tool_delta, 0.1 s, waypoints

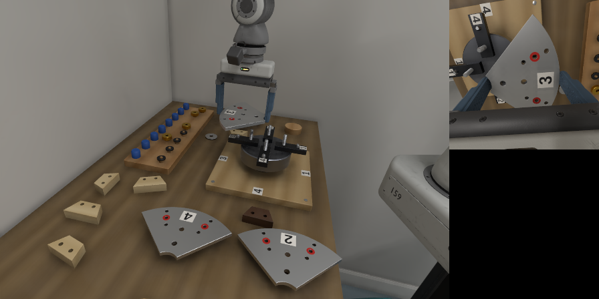R 58 237 581, 1 100 1, -96 0 29, 105. Base. Camera 388, 3 51 86, 100 -6 0

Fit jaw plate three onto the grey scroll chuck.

R510504512500500494490 B499500500
